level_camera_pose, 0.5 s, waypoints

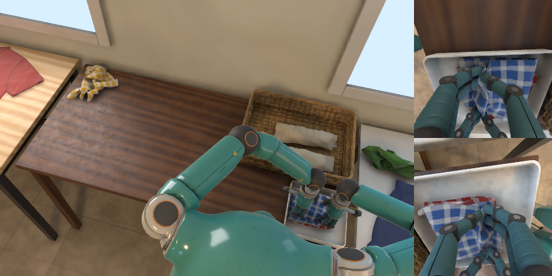R 468 1258 530, -1 100 -1, -34 -1 -94, 0, tips 0 -8 146, 12 7 147, -12 7 148. L 367 1257 569, 0 100 -1, 36 1 93, 0, tips 0 4 146, 12 -9 147, -12 -10 148. Base. Camera 2050, 1 81 58, 100 -2 0
R617814382499600499466499406000t500500500i500500500m500500500 L592814392500600499536501593000t500500500i500500500m500500500 B500500500

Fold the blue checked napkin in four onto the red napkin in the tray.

R617815383499600499466499406000t500508497i500494498m500493497 L592815392t500492497i500507498m500508497
